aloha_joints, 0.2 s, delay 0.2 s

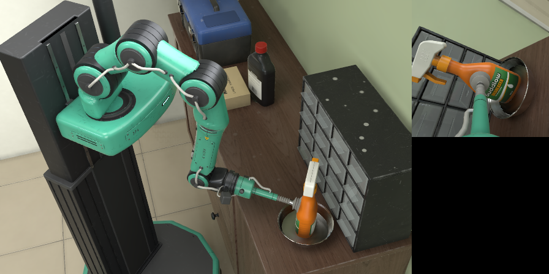R joints -11 55 52 85 -1 -93 -119, 545 104 107, 96 21 -17, -4 -50 -86, 0. Torso joints 817. Camera 833 -687 1185, -42 58 -70, 85 51 -8
[-0.197, 0.963, 0.914, 1.489, -0.021, -1.618, -2.077, 0.00, 0.817]

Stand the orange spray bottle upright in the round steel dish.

[-0.198, 0.962, 0.914, 1.490, -0.019, -1.620, -2.077, 1.00, 0.817]
